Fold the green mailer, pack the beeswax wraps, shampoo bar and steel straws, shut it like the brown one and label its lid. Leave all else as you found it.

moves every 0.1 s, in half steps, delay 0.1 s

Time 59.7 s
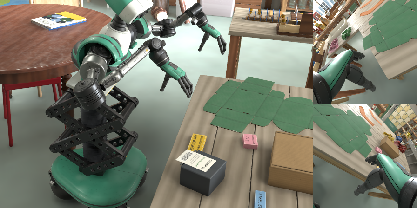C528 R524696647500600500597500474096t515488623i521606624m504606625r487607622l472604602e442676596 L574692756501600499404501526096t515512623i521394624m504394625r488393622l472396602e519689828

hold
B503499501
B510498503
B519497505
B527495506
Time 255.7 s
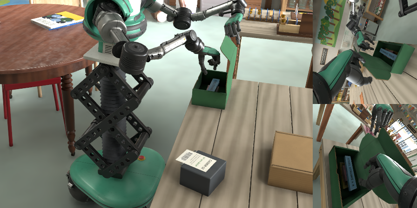C528 R564686685523597501579481559023t515520624i515573625m506543574r490540566l479539559e482643604 L595667723524584451566522572035t515488624i515419625m506457574r490460566l479461559e538666800

R482466451494466487500
R482466451494466487500t500497500i499504500
R484468451496464488500t500492500i499508500 L500500500
R488468453496464488500t500497500i500503500
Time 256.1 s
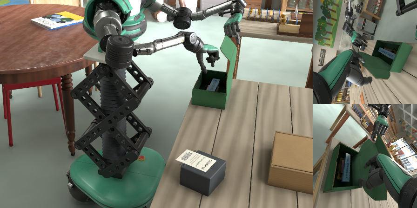C528 R560679675531595504559477577026t515519624i515575625m506543574r490540566l479539559e470635598 L595667723525584452567521571035t515488624i515419625m506457574r490460566l479461560e538665801

R493470455494466487500t500499500i500501500
R499474457494466487500t500498500i500502500
R508478462496464488500t500496500i500503500
R515480465497464486500t500499500i500501500
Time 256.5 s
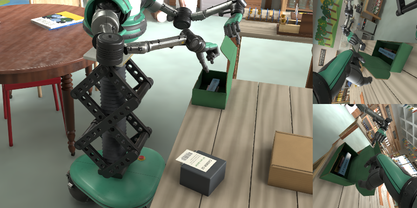C528 R559673666539592510536475590032t515515624i515579625m506543574r490540566l479539559e462632596 L595668723525584452567521571035t515488624i515419625m506457574r490460566l479461560e538665801

R524484471497464486500
R530486471494464487500t500499500i500501500
R538490474494464487500
R543492476496464488500e553508513
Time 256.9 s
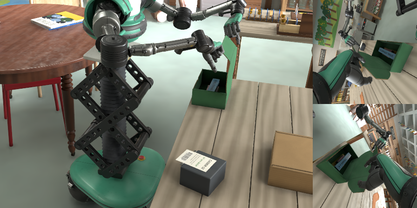C528 R565669659544588518508476597034t515513624i515581625m506543574r490540566l479539559e466634597 L595668723525584452567521571035t515488624i515419625m506457574r490460566l479461560e538665801

R549492478497466486500
R550492480496468488500
R532496489496480492500
R512498496499492497500
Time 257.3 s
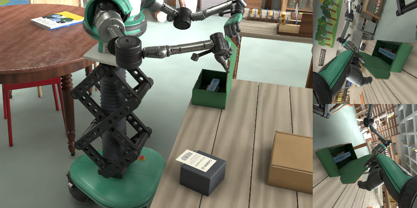C528 R575668655546584528483478596035t515512624i515581625m506543574r490540566l479539559e478636600 L596668723525584452567521571035t515488624i515419625m506457574r490460566l479461560e538665801

hold
hold
R502514505497504501500 L502514490501496503500
R511528511499508504500 L507528481503494503500
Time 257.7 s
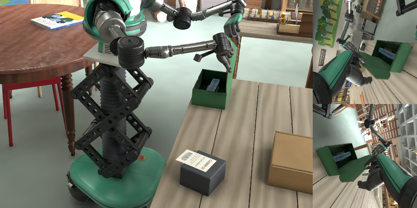C528 R576668655546584528481478596035t515512624i515581625m506543574r490540566l479539559e480637601 L595668723525584452566521572035t515488624i515419625m506457574r490460566l479461560e538665801

R514536514498510506500 L508536478505494504500
R512532513498510506500 L508532479505494504500
R505520508500512506500 L503518486504488506500
R500506504501516509500 L500506496505484508500
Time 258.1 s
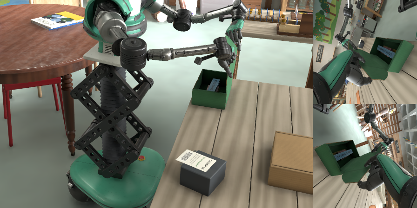C528 R578675658545586524489479597035t515512624i515581625m506543574r490540566l479539559e482638602 L597675719525586456562521576035t515488624i515419625m506457574r490460566l479461560e539667798

R497500501502518511500 L496500499505482510500
R497500501502518511500 L496500499504482512500e496498511
R497502503505522510500t501500501m500501501 L496502499500478511500
R494502504508526507500 L494502500498474510500
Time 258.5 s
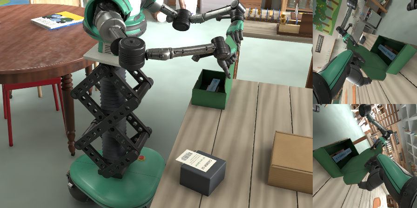C528 R578675658540589520503477597035t514512624i515581625m506543574r490540566l479539559e481638602 L597675718523589461550523584035t514488624i515419625m506457574r490460566l479461560e538667799

R492504505510526508500e476492489 L491504501498474512500
R492504505510528508500 L491504501498474512500t502500500
R494504504508528507500m499501501 L493506502496472509500t503500500m500499500
R494506504510526508500t503501500 L493506502496472511500t504500500
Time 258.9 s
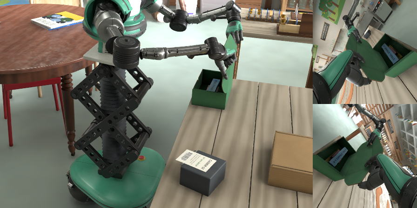C528 R576676658539590518524472593036t513512625i515581625m506544574r490540566l479539559e476636600 L595676719523591464531528591035t513488624i515419625m506457574r490460566l479461560e534669803

R494504504515524512500 L494506500495476519500
R497504503520522516500t504501500 L494502498493480525500t504500500
R499502502521520518500 L496500499492480527500t503499500m501500501
R499502502523518519500m501500500 L496500499491482529500
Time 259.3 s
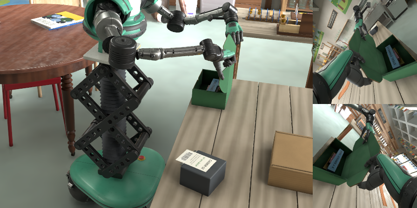C528 R575676659533592522542465584036t514511625i515581625m505544575r490540566l479539559e473636599 L594676719516592464511535593036t515489624i515419625m506456574r490460566l479461560e531671806

R497502501523518519500t503502500 L496502499491482529500
R497500503522518517500 L494502498491482524500
R493500506516516508500m500499499 L490502498492484516500
R490500509511512500500t502503500i499497500 L485500499492488505500t502497500i500503500m499500500
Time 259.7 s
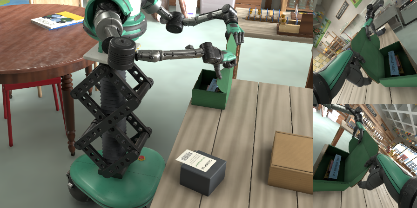C528 R574677660525591532556459572035t515513624i515581625m506544575r490540566l479539559e472637598 L592677719503591459492541591036t515488624i515419625m507456575r490460566l479461560e529673806

R488500510508510495500t501505500i500495500 L484500496492490499500t501495500i500505500
R487500512507510494500 L484500496490492498500i500505500
R487500512507510494500t501507500i501495500 L484500496490492498500
R489500511507508492500t502513499i501490499m500500497r500500497l500500497 L484500496490492498500t501493500i500504500
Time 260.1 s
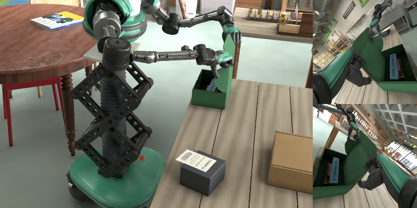C528 R572677662530589535560454565031t514514625i515576625m506543574r490540566l479539559e468637597 L589677718506588454486547587032t514487624i515424625m506456575r490460566l479461560e525676808

R491500512508500490500t502518497i501485497l501500497 L485500494489498496500t501489500i500505500
R493500512506492489500t502519496i501485496m500500497r500500497 L487500495488506493500
R494502511504488489500t502516496i501488497m500500497r500500497l501501497 L489500494488510491500t502495500i500504500
R494502511505488487500t502509499i500496500m500500497r500500497 L491500495488512491500t502499500i500502500m500500499
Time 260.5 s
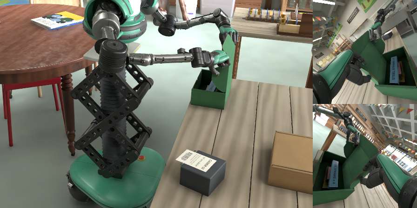C528 R570677665536585540556447564007t514530622i517560622m506543570r490540562l479539556e464639597 L587677717509584447488554583023t514480624i515428625m506456575r490460566l479461560e520679809

R494500511505488487500t502507499i500498500m500500497r500500497l500500498 L489500494488512491500t502494499i501507499m500500498r500500498l500500498
R494500511505488487500i500499500m500500497r500500497l500500498 L489500496488512493500t502487497i501512497m500500497r500500497
R494500511505488487500t501503500i499500501m500500497r500501498 L489500496488512493500t502484497i501513496m500500497r500500497l501500497
R494500511506490485500t501500501i499503502m500501498l500501499 L489500494488512491500t501493499i500503499m500500497r500500497
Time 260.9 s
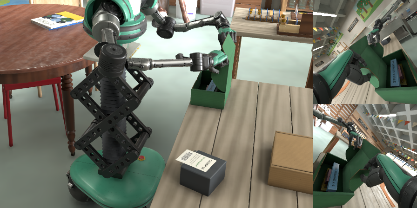C528 R569677667540579546544439566000t515535622i517556622m506543566r491540559l479540553e464643598 L585676716509579439498561579013t515475623i516438623m506456572r490460564l479461558e518681808

R496502511501494481500t501501501i500502502m500501500r499502501l500501501 L490502492490506481500i499498501m500500497r500500497l501499498
R496504511495500474500t501503500i500499501m500500502r499501502e485528507 L490502492491500473500i499498502m500500497r500500497l500500498
R497504514490504469500t501504499m500500503l500500502e479534509 L492502493492496471500t501497500r500499498l500499498
R498504512490504471500t501505499i500496499r500500501e479536511 L493502491492496471500i500502500l500499499
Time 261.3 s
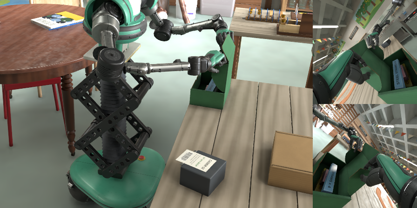C528 R569677669551572546532434568002t514534623i516558624m506544566r490541560l479541554e462648599 L583677714518572433510566574009t515472623i516439624m506456568r490460561l479460555e514684806

R501504509494502483500t501498501i499504501m500500507r500499506l501498505 L495502492494498481500t500496500i500503500m500500501r500499500
R502502507 L498502493t500495500m500500501l500500501
R502500507501500498500l500499504 L500502494t500495499i500503499
R502500505t501499501l500500501 L500500494t500495499i500503499
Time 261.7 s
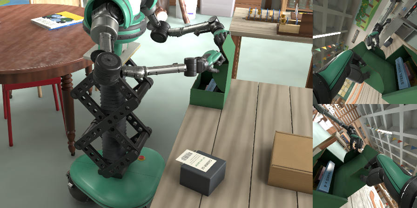C528 R569677671559568543526433570005t514532624i516561625m507544573r490540565l479539559e459653601 L583677713527568432517567573006t515470624i516442624m506456568r490459560l479460555e510686805

Lt500495499
Rt502500501
Li500501500
Rt501502499i500496500 Li500501500
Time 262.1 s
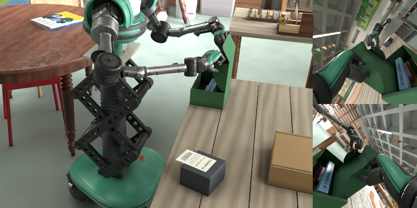C528 R569677671560568543526433570007t515531625i515561625m507544574r490540566l479539560e459653601 L583677712527568432516567573003t515468623i516444623m506456568r490459561l479460555e510686805

hold
Ri500495500 Lt501496499i500501500
Rt500501500i500495500
R499500502i500495500 Li500501500
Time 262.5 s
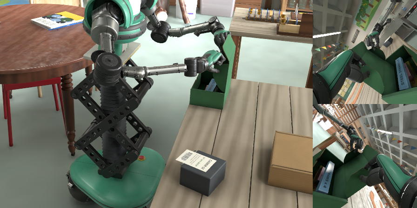C528 R569677671560568543526433570004t515531624i516557626m507544574r490540566l479539560e459653601 L583677712526568432516567573002t515468623i516445623m506456568r490459561l479460555e510686805

Rt501505499i501496499
Rt501510497i501493497m500500498r500500499l500501498 Li500501500
Rt502510497i501494497m500500497r500500497 Lt500495499
Rm500500497l501500497 Li500501500
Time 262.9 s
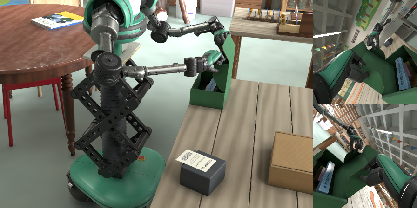C528 R569677671560568543526433570003t514531624i516554625m507544573r490540565l478539558e459653601 L583677712526568432516567573002t515468623i516445624m506456568r490459561l479460555e510686805

Rt502510498i501494498m500500497r500500497l501500498
Rt502511497m500500497l500500498 Lt501495499i501502499
Rt502512497i501492497m500500497r500501498l500501498
Li500503499
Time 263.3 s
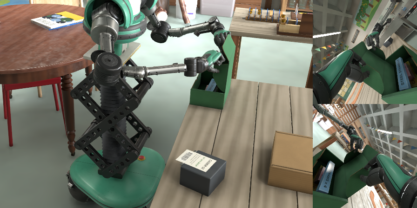C528 R569677671560568543526433570002t514532624i516554625m507544568r490541561l478540555e459653601 L583677712526568432516567573001t515467623i517445623m506456568r490459561l479460555e510686805

Rt503514496i502490496m500500498r500501498l500501498 Lt501494499
Rt503515495m500500498r500501497l500501498 Lt501493498i500504499m500500499l500500499
R499502504t503516495i502490496m500500497 L496502500498500499500t501491498i501505499r499499499
R489506507498500493500t503517494i502489496r500501498l500500498 L488508504496500494500t501490497i501507498m500500498r499499498
R479512509496500488500 L479514505496500488500t501489497i501508497l500500499
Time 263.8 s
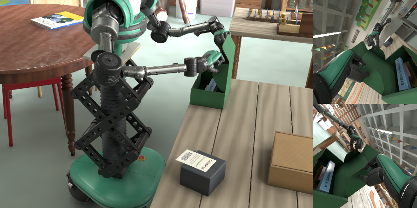C528 R569677671560568543526433570000t515533624i517553624m507544566r490542558l478541553e459653601 L582677712527568431516567572001t515467624i517446624m506456568r490459560l478460554e510687805

R475518510497498486500t503517494m500501498r500501498l500501499 L474516505497502486500t502488496i502510496m500499498r500500498l500499498
R477520511497498486500e472532513 L474518505497502486500t503487496i502510496m500499498r500499498
R479522511497498486500e470536517 L478520507495500485500t503485495i502510496m500499498
R479524509497498486500e472536517 L479522505494500487500i501511496m500500498r500499499l501500499
